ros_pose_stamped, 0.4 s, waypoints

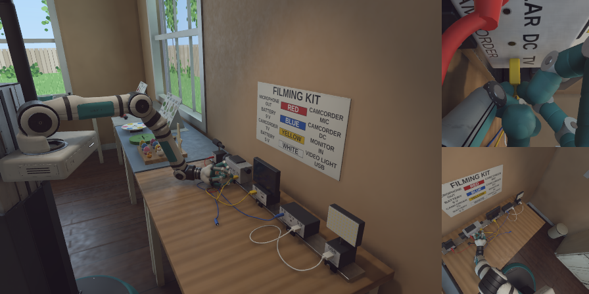R 751 219 56, 95 -30 -3, -23 -80 55, 23, tips 0 24 109, 26 -8 108, 4 10 143, 16 -19 81, -11 -1 142. Base. Camera 626 -966 649, 6 94 -34, 100 -7 -2
pose: {position: {x: 0.7506, y: 0.2192, z: 0.0560}, orientation: {x: 0.712, y: 0.099, z: 0.629, w: 0.298}}
gripper: {position: 0.0231}
thumb: {thumb_x: 0.0000, thumb_y: 0.0236, thumb_z: 0.1093}
index: {index_x: 0.0261, index_y: -0.0082, index_z: 0.1080}
middle: {middle_x: 0.0038, middle_y: 0.0097, middle_z: 0.1427}
ring: {ring_x: 0.0157, ring_y: -0.0188, ring_z: 0.0809}
little: {little_x: -0.0107, little_y: -0.0006, little_z: 0.1424}
base: {forward: 0.0000, left: 0.0000, turn_left: 0.000}

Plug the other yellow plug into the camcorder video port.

pose: {position: {x: 0.7566, y: 0.2231, z: 0.0578}, orientation: {x: 0.710, y: 0.100, z: 0.631, w: 0.295}}
thumb: {thumb_x: 0.0000, thumb_y: 0.0280, thumb_z: 0.1004}
index: {index_x: 0.0262, index_y: -0.0082, index_z: 0.1080}
middle: {middle_x: 0.0085, middle_y: 0.0161, middle_z: 0.1427}
ring: {ring_x: 0.0126, ring_y: -0.0172, ring_z: 0.0930}
little: {little_x: -0.0190, little_y: -0.0033, little_z: 0.1425}
base: {forward: 0.0002, left: 0.0001, turn_left: 0.000}
